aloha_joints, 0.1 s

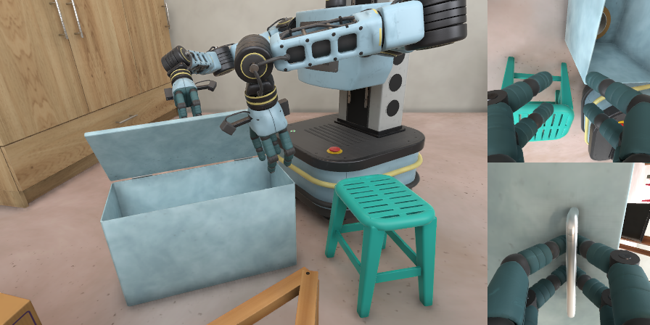R joints 73 20 -69 75 -81 58 143, 562 81 411, 10 76 -64, 11 63 77, 0, tips 19 -3 129, 19 6 131, -19 4 131, -19 -5 131. L joints 108 61 -113 92 113 -89 112, 452 310 369, -22 -17 -96, -7 -98 19, 31, tips 19 24 131, 19 -24 131, -19 -24 131, -19 24 131. Torso joints 95. Camera 747 867 640, -34 -85 -40, -91 41 -8
[1.878, 1.070, -1.974, 1.603, 1.965, -1.556, 1.954, 0.28, 0.019, 0.024, 0.131, 0.019, -0.024, 0.131, -0.019, -0.024, 0.131, -0.019, 0.024, 0.131, 1.266, 0.342, -1.202, 1.311, -1.422, 1.005, 2.499, 0.00, 0.019, -0.003, 0.129, 0.019, 0.006, 0.131, -0.019, 0.004, 0.131, -0.019, -0.005, 0.131, 0.095]

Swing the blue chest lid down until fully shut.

[1.878, 1.070, -1.974, 1.603, 1.966, -1.556, 1.954, 0.28, 0.019, 0.024, 0.131, 0.019, -0.024, 0.131, -0.019, -0.024, 0.131, -0.019, 0.024, 0.131, 1.346, 0.062, -1.320, 1.010, -1.519, 1.028, 2.566, 0.00, 0.019, 0.020, 0.113, 0.019, -0.031, 0.101, -0.019, -0.034, 0.099, -0.019, 0.034, 0.099, 0.095]
